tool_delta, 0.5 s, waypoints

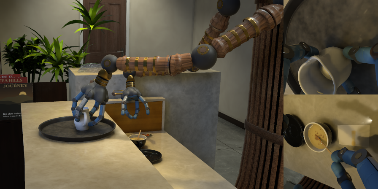R -38 562 2082, 12 87 -49, 55 35 76, 104, tips 0 -108 178, 15 0 179, 0 15 179, -103 0 179. L -261 442 1580, -44 90 -1, 35 18 92, 66, tips 0 44 178, 42 -1 179, 0 -42 179, -46 -2 178. Camera 721, 0 20 98, 100 -2 0

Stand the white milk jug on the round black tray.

R500500500500500500499t500501500i500500500m500500500r500500500 L500500500500500500507t500504500i504499501m500496501r496500501
